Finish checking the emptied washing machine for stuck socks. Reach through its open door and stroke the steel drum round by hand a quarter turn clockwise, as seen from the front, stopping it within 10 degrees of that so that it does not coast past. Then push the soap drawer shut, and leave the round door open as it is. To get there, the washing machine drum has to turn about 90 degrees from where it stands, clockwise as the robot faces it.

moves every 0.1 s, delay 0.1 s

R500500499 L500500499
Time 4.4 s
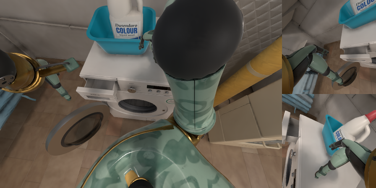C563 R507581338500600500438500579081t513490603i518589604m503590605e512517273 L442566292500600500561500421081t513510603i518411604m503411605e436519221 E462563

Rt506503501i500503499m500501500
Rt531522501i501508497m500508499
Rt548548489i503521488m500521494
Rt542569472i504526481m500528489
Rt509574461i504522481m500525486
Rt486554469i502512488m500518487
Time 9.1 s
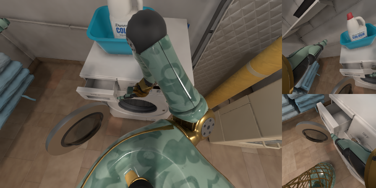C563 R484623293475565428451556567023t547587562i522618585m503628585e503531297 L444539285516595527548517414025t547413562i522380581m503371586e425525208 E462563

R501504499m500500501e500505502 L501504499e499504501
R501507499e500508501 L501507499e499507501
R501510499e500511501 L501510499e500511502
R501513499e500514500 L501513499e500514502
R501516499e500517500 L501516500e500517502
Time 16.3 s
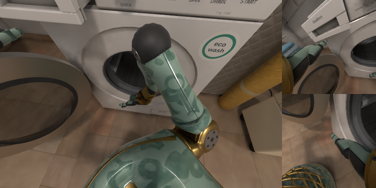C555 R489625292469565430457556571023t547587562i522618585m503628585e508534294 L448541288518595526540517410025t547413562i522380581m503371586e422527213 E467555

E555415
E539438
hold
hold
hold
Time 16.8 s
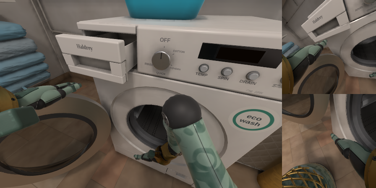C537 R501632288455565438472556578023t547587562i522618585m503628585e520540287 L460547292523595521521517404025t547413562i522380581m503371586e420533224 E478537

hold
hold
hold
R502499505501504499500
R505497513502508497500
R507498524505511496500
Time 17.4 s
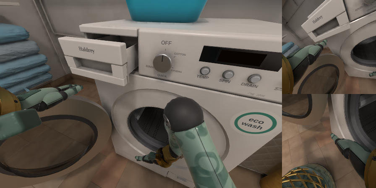C537 R502631290454566441476555580024t547587562i522618585m503628585e520540287 L460547292523595521521517404025t547413562i522380581m503371586e420533225 E478537

R509500533508513496500
R509502538510514496500
R508504541512513496500
R507506544514512496500
R508509545514511496500
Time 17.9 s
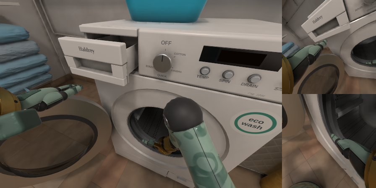C537 R506633313447579468502539592024t547587562i522618585m503629585e519541288 L460547292523595521521517404025t547413562i522380581m503371586e420533225 E478537

R507512546514510496500
R507515546515509496500
R506518545515507496500e492530515
R506521544514505496500e494534516
R506525542513502496500
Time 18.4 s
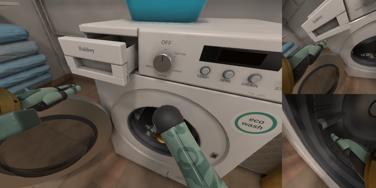C537 R510642339451587496518514597024t547587562i522618585m503629585e516555295 L460547292523595521521517404025t547413562i522380581m503371586e420533224 E478537

R505528540511499496500
R505531536507493496500
R505531531504488496500
R505525521501488496500
R504518512499490497500
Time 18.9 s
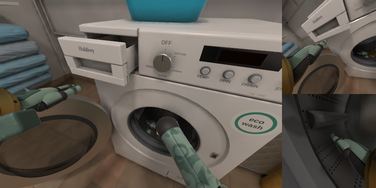C537 R513657357457590498504504600024t547587562i522618585m503629585e523575304 L461547292523595521521517404025t547413562i522380581m503371586e419533224 E478537

R499515507
R494516504
R492516503m500499501
R490517502499499500500i501501498m501499502
R488514501498498502500i501500499
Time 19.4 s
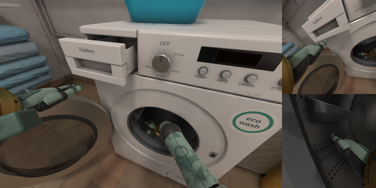C536 R511663362458591500501501600027t547587562i521621581m503632581e525583306 L460547293523595522521517404025t547413562i522380581m503371586e419534226 E478537

R486510499497497504500i501497503
R481505500496496507500i502497503 L500502504
R476500503496497512500i502496504m502494509
R471494506498496515500i503495506m503492511
R502505501499500498500i503493507m503491513
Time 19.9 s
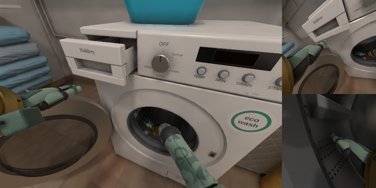C536 R504661366449586506501493600032t547587562i522626574m502637574e525587307 L460548294523595522521517404025t547413562i522380581m503371586e419534228 E478537

R512511497i503492509m503490515
R503506496i500492508m500490513
R499502494i499493506m500490512
R500504493i498494506m499490511 L502500499
R497503494494497502500i498494506
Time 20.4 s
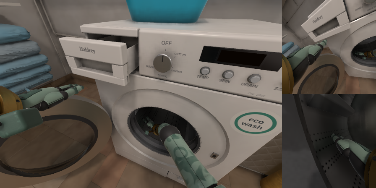C536 R508662365453588509503491600026t547587562i524621579m506631583e525585305 L461547293523595521521517404025t547413562i522380581m503371586e419534225 E478537

R492500494493496504500i499495506m499491510
R488498495494496506500m500491510
R487499497496496505500i502495506m501490510
R487498498498496505500m502489511 L500500500
R484497499499495506500i503494507m503489511 L500501500
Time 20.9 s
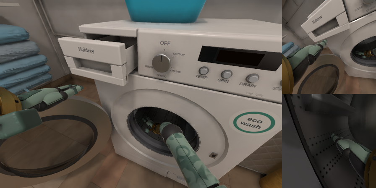C536 R504659366445583507503494600026t547587562i520620580m502631583e527585305 L460547293523595522521517404025t547413562i522380581m503371586e419534225 E478537

R481494500500495508500m503487512
R477490502501495511500i504494507
R475486503502494513500m504488512 L499500500
R474483503503494514500i505493507
R474480503504494515500m505488512
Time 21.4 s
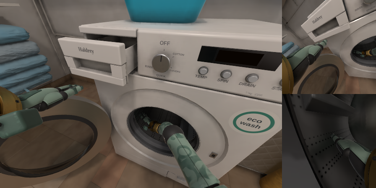C536 R495650370429569514504485599025t547587562i522620581m503630584e528586306 L460548293523595521521517404025t547413562i522380581m503371586e419534225 E478537

R475478503504493515500m504487512
R476476502504493515500m504487513
R477474501505493514500i503493508
R478473500505493514500m503486513
R480472500506493514500i503494507
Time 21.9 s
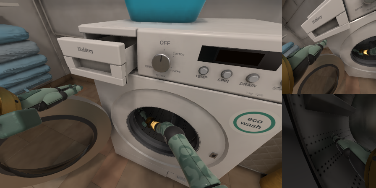C537 R486636374413544520508473596025t547587562i523620582m504630585e529587305 L460548293523595521521517404025t547413562i522380581m503371586e419534225 E478537

R482471499506493514500m503486513
R483469498506493514500i502495505m503486513
R485467498507493514500
R487466497508493514500i502496504
R489466496508493513500i502495505
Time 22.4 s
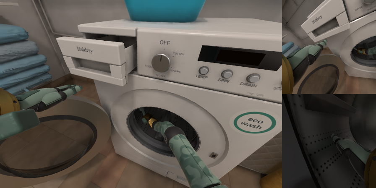C537 R482620375404518523515464592025t547587562i523620582m503629585e529588305 L460547292523595521521517404025t547413562i522380581m503371586e418534224 E478537

R491466496508493513500i502495505
R493467495508493513500
R495469494508494511500
R496473494507494509500m503485514
R496476494506494507500i501496504
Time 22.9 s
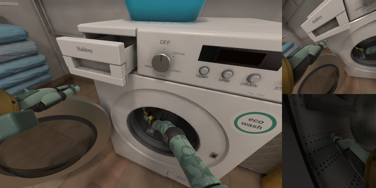C537 R482604375403490522524458587025t547587562i523620582m504629585e529588304 L460547292523595521521517404025t547413562i522380581m503371586e418534224 E478537

R496480493506494505500
R495483493505494503500m503485513
R495486494504495502500
R495488494504495501500i500497503
R494490494
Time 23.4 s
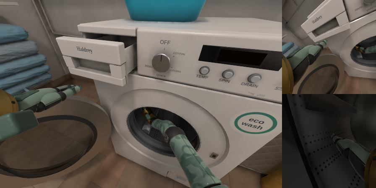C537 R484597374405477521529456585024t547587562i523619583m504629586e529588304 L460547292523595521521517404025t547413562i522380581m503371586e418534223 E478537

hold
Ri500498502
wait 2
R498498492504497498500 L501499499501500500500
R502503489505500498500i500499502 L503496499502500500500
R505509487505504498500 L505494499503500500500
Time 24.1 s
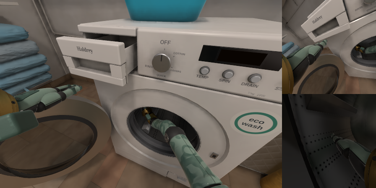C537 R484597373405476521530455584023t547587562i523619583m503627588e530588304 L460547292523595522521517404025t547413562i522380581m503371586e419533223 E478537

R508516484504508499500i500502498m503488509 L508492500504500499500
R511526478501512498500i500502497m499504497 L510491501504500499500e502500507
R511532472498514496500m497511491 L509491501504501499500e501501508
R507533468495514494500i500501498m497513489 L507491500504501499500
R502532465493512492500m498508492 L506490499504500499500
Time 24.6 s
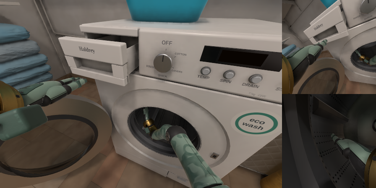C537 R490610363411480541545452575021t547587562i523619584m505622593e531586305 L465542293524593528520524405025t547413562i522380581m503371586e421532225 E478537

R498529463490509491500m499505495e489496498 L504489497504500499500
R497525463489507491500i500502497e489495498 L503489497504500499500
R495520463488506490500 L502489497504500499500
R494516464487504490500 L503489497504500499500e500501502
R493511464487503490500 L503489497504500499500e499501505
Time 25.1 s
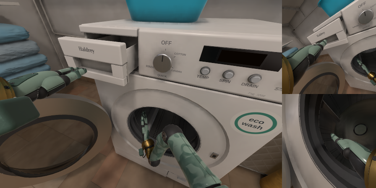C537 R489624345417502556550458576024t547587562i523618584m503629586e527584305 L467537292526590535521530407025t547413562i522380581m503371586e423531224 E478537

R492507463486502490500 L503490499504501500500e500501505
R490502462486500490500 L504491502504501500500
R487498462486498490500 L505493505504500500500
R484494461486496491500 L505495508504500500500
R482491460487494493500 L505497510503501501500
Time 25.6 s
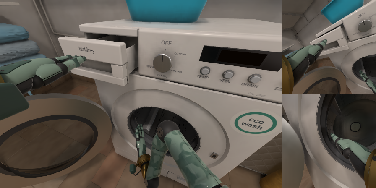C537 R485628326422532553545470584024t547587562i523618584m503629586e522577304 L469532293526587541520536409025t547413562i522380581m503371586e423531226 E478537

R481489465489492495500 L504499509
R482489471492492497500 L504500509501500500500
R485492478495493499500 L506501514502501500500
R489494485497494500500 L509502520502501501500
R494497492498496500500 L511502525502501501500
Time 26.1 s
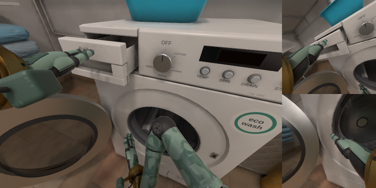C537 R475623308420547537533483593024t547587562i523618584m503629586e517569301 L471531300526586544519540410025t547413562i522380581m503371586e426530230 E478537

L512501527502502501500m501503503
L512502529502502501500
L511502528503502501500m501502501
L510501523m501499498
L508501517502501501500m502497496
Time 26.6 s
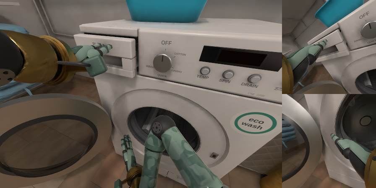C537 R473623306419548533530484594024t547587562i523618584m503629586e517568301 L478532316526585546515543411023t547413562i522380581m503374588e435531242 E478537

L506501512
L504500509m502497497
L502500505
L501502503500501501500m501499499
Lm502498497
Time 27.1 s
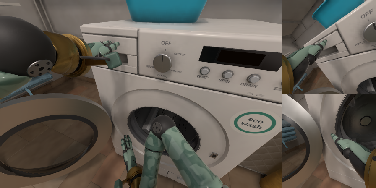C536 R473623307419548534530484594024t547587562i523618584m503629586e517568301 L480532322526584548515545412024t547413562i522380581m503373588e438532245 E478537

Lm502497497
Lm502497498
Lm502497497
R501500501 Lm503496495
R501500502 Lm503495493
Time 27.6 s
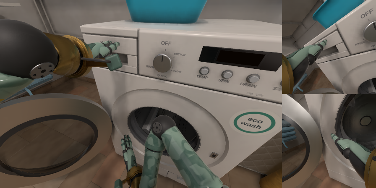C536 R473623307419548533530484594024t547587562i523618584m503629586e517568302 L480532322525584548515546413023t547413562i522380581m503374589e438532245 E478537

R500500501
R500500500 Lm503494492
Lm503494491
Lm504494491
L500501497m504494490
L496501489i501500500m504493490
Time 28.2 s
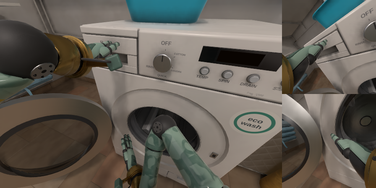C536 R473623307419548533530484594024t547587562i523618584m503629586e517568301 L479532321525584548515546412024t547413562i522380581m504372587e437531245 E478537

L492500478m503495491
L488499468m499499498
R500499499 L487499468m498501501
L489500474i499500500m498501501
R501500500 L494500483m498500500
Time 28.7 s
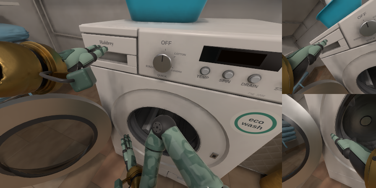C537 R473623307419548533529484594024t547587562i523618584m503629586e517568301 L473532307525584548514545412024t547413562i523379581m505372587e427531234 E478537

L498500492m499500500
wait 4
Lm500499499
hold
hold
Lm500499499
Lm500499499
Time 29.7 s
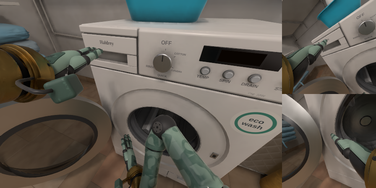C537 R473623307419548533530484594024t547587562i523618584m503629586e517568301 L473532306525585547514545412024t547413562i522379581m504372587e426531233 E478537

hold
Lm500499498
hold
Lm500500499
Lm500500499
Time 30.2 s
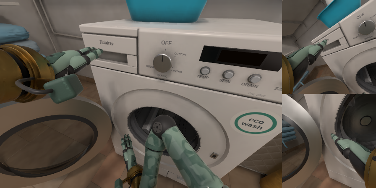C537 R473623307419548533530484594024t547587562i523618584m503629586e517568301 L473532306525585547514545412024t547413562i522379581m504373589e426531233 E478537

Lm500500499
Lm500500499
Lm500496495
done
